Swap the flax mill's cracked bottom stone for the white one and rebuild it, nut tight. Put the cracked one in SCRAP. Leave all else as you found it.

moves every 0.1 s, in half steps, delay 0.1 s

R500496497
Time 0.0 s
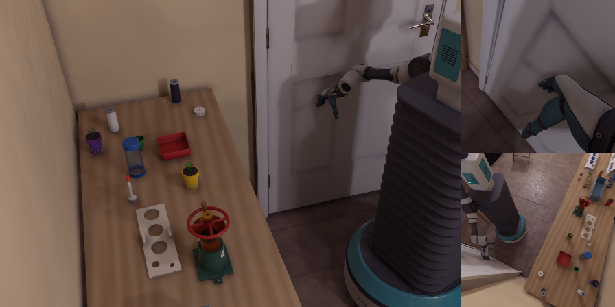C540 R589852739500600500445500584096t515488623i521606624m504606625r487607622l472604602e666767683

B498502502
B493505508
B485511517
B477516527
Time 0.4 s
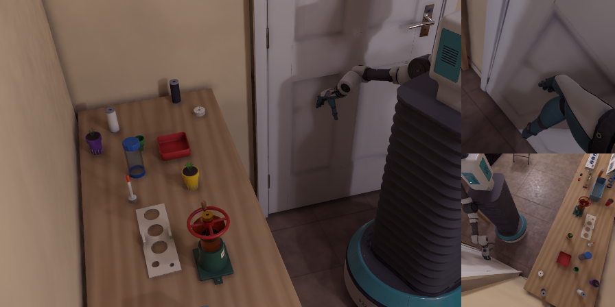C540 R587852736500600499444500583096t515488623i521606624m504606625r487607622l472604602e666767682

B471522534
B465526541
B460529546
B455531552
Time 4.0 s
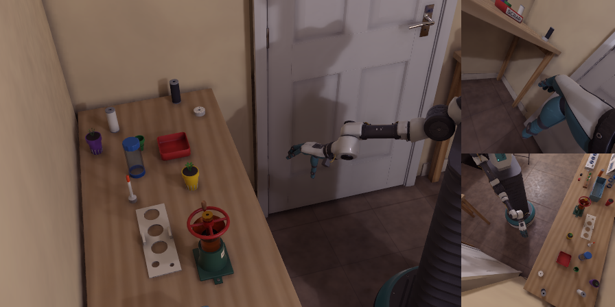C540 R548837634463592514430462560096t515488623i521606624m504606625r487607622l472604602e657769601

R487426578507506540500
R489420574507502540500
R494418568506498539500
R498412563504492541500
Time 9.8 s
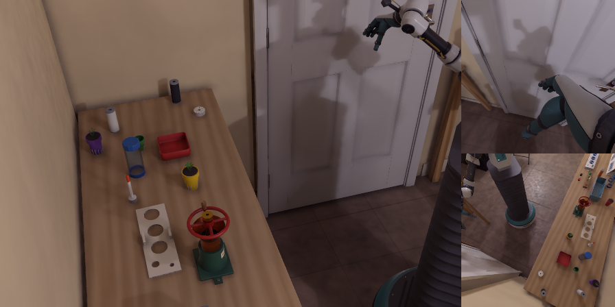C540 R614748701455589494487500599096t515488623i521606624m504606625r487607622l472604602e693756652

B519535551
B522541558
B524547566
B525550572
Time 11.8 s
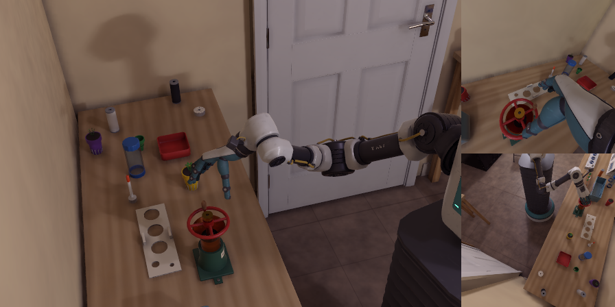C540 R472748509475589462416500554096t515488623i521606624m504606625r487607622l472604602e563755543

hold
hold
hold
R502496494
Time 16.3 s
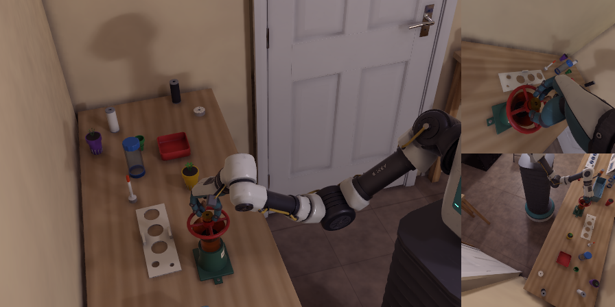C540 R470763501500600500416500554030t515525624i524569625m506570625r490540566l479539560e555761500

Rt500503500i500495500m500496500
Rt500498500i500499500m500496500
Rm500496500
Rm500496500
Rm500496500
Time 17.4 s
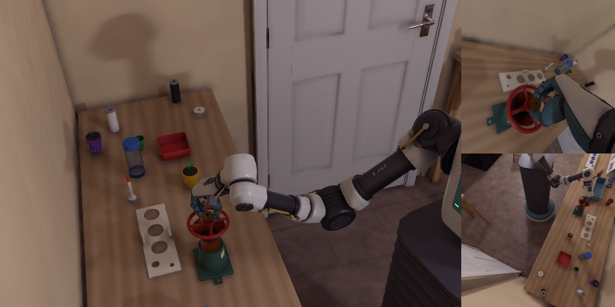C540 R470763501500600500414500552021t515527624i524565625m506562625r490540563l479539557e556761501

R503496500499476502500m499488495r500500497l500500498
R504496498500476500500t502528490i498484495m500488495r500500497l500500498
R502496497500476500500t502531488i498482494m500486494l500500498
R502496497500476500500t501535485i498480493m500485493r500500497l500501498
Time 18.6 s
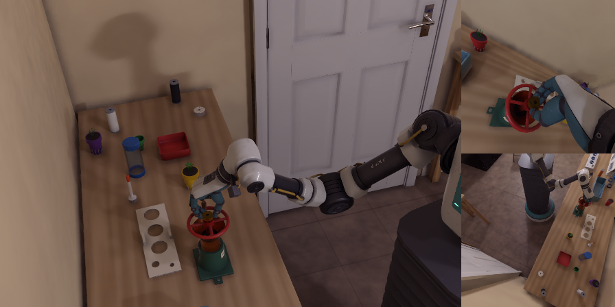C540 R470764502500600501400500503016t512531623i522566626m505557623r490542556l478542551e558762517

R503496490498464499500t504531486i498476491
R504494488498460499500t512525490i497472489m500489495
R510496487498456499500t511516494i498477492m500489495
R514498488498454499500t511515494i496478492m499487494
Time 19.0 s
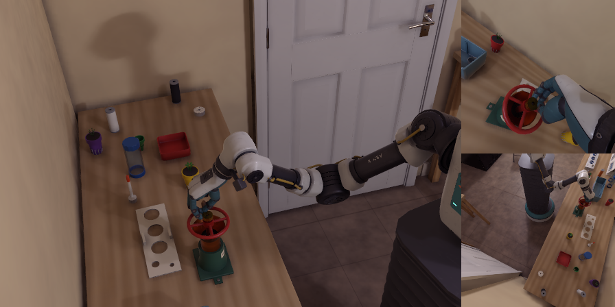C540 R469763502499600501403500477000t507549616i529561625m507554623r490543556l478542551e557759524

R516500489498468499500t511517492i491479492m498485492
Rt511518492i493475491m498484492
Rt512518491i494474490m499483491
Rm500482490
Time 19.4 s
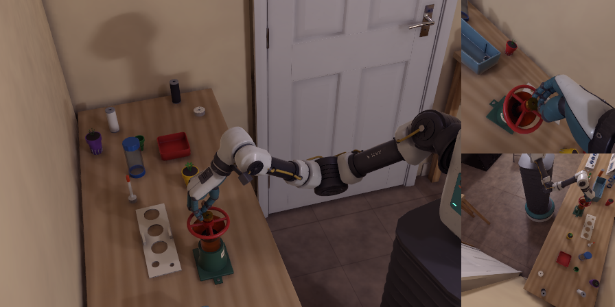C540 R469763502499600500407499464000t505550617i521563627m504555625r490543556l478542551e557758528

Rt513518491i502473490
R512500491t512514493i505476491m500484491r500500501l500500501
R513494490t510497502i504489496m500498497r500499502
R514488488500504497500t508477506i499506498m500514500r500498505l501498505
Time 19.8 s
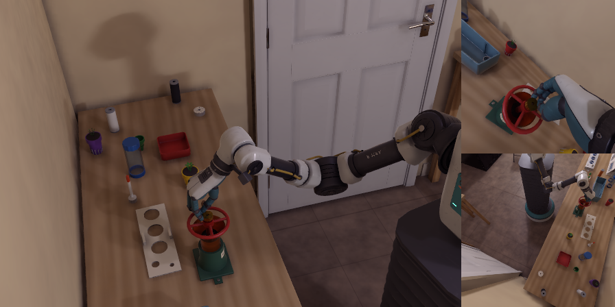C540 R468762502499600501407499464000t508550617i529561627m508554625r490543557l478542551e557757528

R517480488500512497500t507469507i495513499m499520501r500497509l501497507
R514478491498528499500t509464507i498513499m500518501r500498507
R510490493498546499500t513466505l500499504
R500498500500556500500t504489501i499503500r500500502
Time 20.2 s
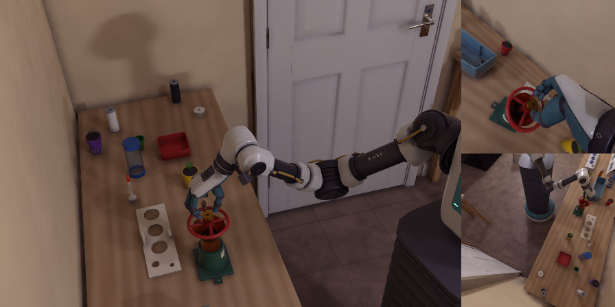C540 R471759500499600500402499482043t516517624i524574625m507574625r490540565l479539558e556759522

R496502502501560498500t500501500
R497500500501560498500t497507500i500499500
R501496498500560500500
R504494498502560501500t499503500
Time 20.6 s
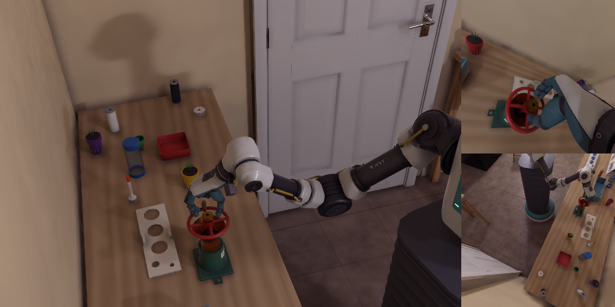C540 R470760501500600500403500524042t515518624i524575625m506575625r490540566l478539559e555761509

R506494499502562501500
R504500498500548500500
R503506500500524500500
R502510501
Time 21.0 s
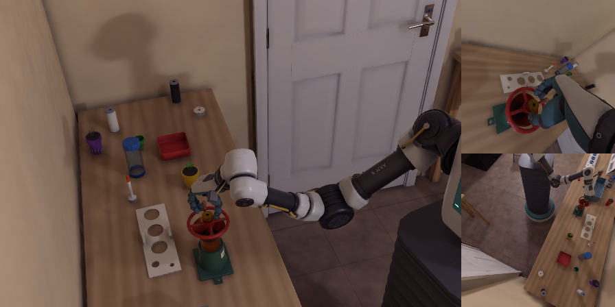C540 R470761501500600500416500553040t515519624i524574625m506575625r490540566l478539559e554760500

R502512501
R503508500
R504506498
R504502498
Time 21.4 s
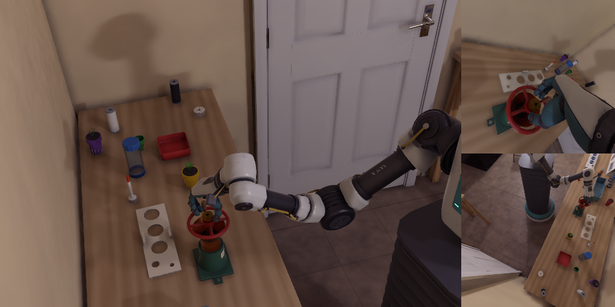C540 R470763501500600500416500554040t515519624i524574625m506575625r490540566l478539559e555761501

hold
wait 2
Rt500505500i500496500m500496500
R501494498
Ri500496500m500496500
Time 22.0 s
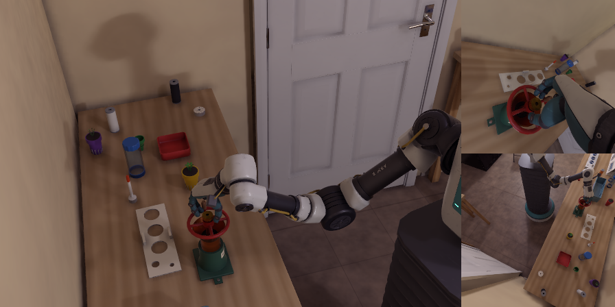C540 R470764501500600500416500553037t515521624i524572625m506573625r490540566l478539559e556761501

R504496498t500504500i500496500m500496500
Rt500504500i500496500m500496500
Rt500505500i500496500m500496500
Rt500500499i500496500m500496500
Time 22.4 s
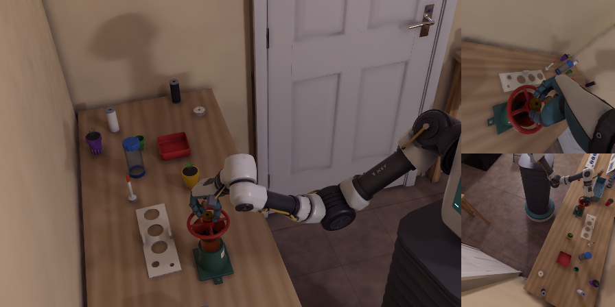C540 R470764501500600500415500553027t515525625i524567625m506568625r490540566l478539559e556761501

Ri500496500m500496500
Rt500499500i500501500m500496500
Rt500506499i500498499m500499499
Rt502519496i499493498m500495498r500500498l501501498
Rt502524493i498489497m499492496r500500497
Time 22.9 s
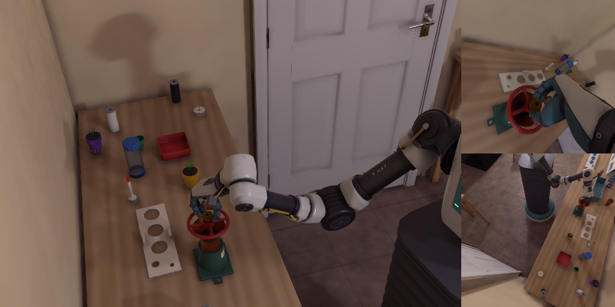C540 R470764501500600500415500553024t515527624i524565625m506565625r490540566l479539559e556761501

R503496500500490500500t502519495i499491498m499493497l501501497
R501496498500482500500t502520494i498490497m499491497r500500497
R502496501500476500500r500500497l500500498
R503496500500476500500t501523492i498488496m500491496r500500497l500500498
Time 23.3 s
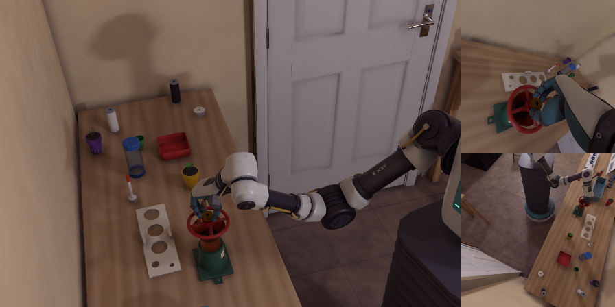C540 R470764501500600500410500544022t516528624i523565625m505563624r490540562l479540556e556762503

R503496500502476501500t501525491m500491496r500500497l500500498
R501496498502480501500t500528489i499486495m500490495r500500497l500501498
R502496497500488500500t499529489i498485495l500501498
Rt498529489m500490496r500501498l500501498
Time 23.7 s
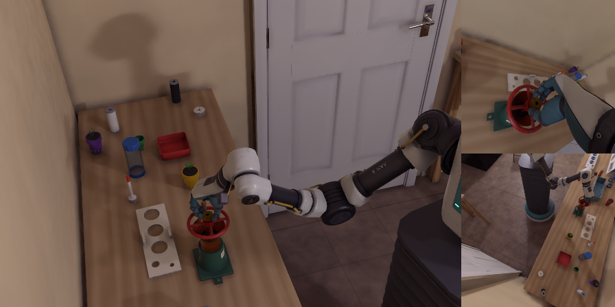C540 R470764501500600500405500532021t519529624i524565625m505563624r490540558l479541553e557762507

R501496498t497528489l500501498
hold
Rt497528489r499501499
R501496498499494502500
R501496498500484500500
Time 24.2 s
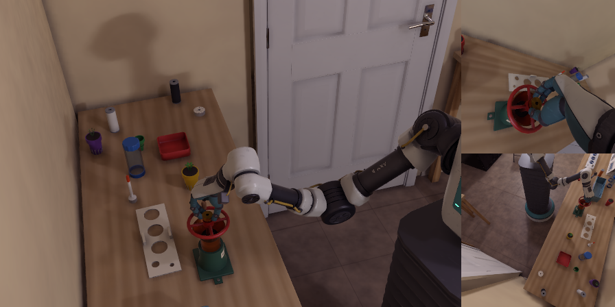C540 R470764501500600500405500531021t518528624i523565625m505563624r490541557l478542551e557762507

R501496498500478500500t495528489i499485495r500501499
R501496498500474500500
R501496498499474502500
R501496498500476500500
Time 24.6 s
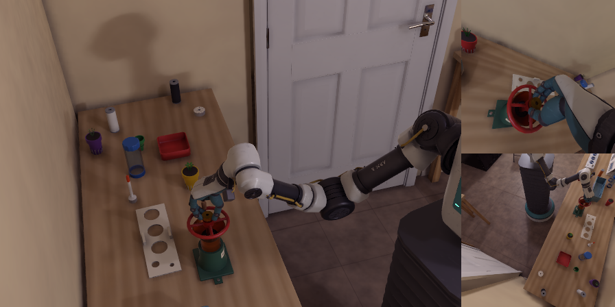C540 R470764501500600500401500516021t519528624i524565625m505562624r490542556l478542551e557762512

R502496497500482500500t493528489m501490496r500501500
hold
hold
R501496498500488500500t493528489
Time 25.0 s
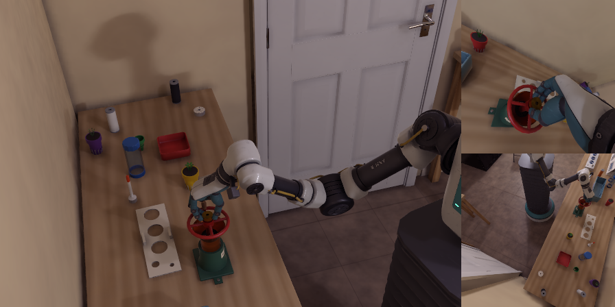C540 R470764501500600500400500509021t518529624i524565625m505563625r490543556l478542551e557762514

R501496498502478501500
R503496500500470500500
R502496501500466500500
R502496504500464500500t502527490i497488496m500486494
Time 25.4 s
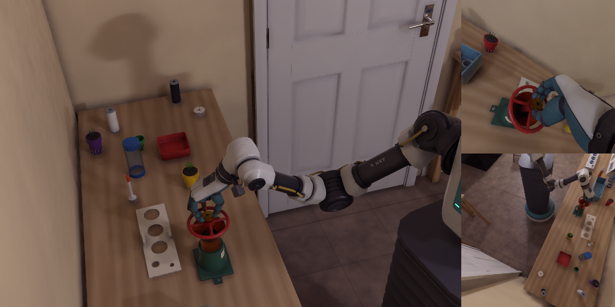C540 R470764500500600500401500490020t509529623i524563625m506565625r490543556l478542551e558761520

R502496504499462502500
R502496504500456500500t505527490
R500496503500456500500
R500496503500470500500
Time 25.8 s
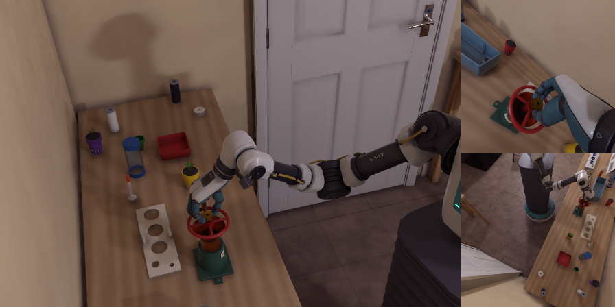C540 R470764500500600500408500462021t510529624i524563625m506565625r490543556l478542551e557758528

Rt505528490
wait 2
Rt502515496i499494498m500493497
R500494503t499500500i500499500m500499500
Rt500498500i500502500m500502500
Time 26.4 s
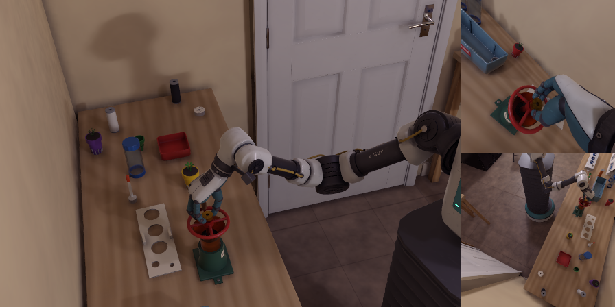C540 R470764500500600499410500457022t511528624i524564625m506565625r490543556l478542551e557757529

Rt500496500i500504500m500504500
Rt501490500i500511500m500511500r500499502l500499501
R500496500t503486500i499516500m500513500r500498504l500500503
R486498489t503490500i499512500r500499503l500499503
